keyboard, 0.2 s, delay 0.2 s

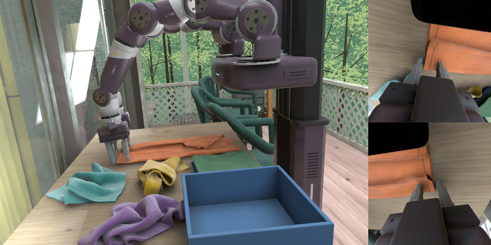R -267 350 1041, 8 100 1, -98 8 -15, 38. L -248 353 909, 8 100 0, 99 -8 10, 39. Base. Camera 373, -2 26 97, 100 8 0

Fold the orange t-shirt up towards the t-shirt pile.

R> f2 s1 L> f1
